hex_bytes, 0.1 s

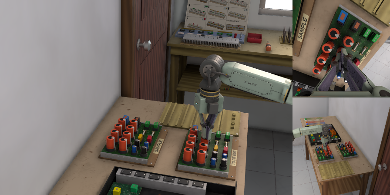R 224 729 1243, 0 100 0, 97 0 24, 0. Base. Camera 809, 1 43 90, 100 -3 0

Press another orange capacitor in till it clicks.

8898447F3800800800FFF800800800
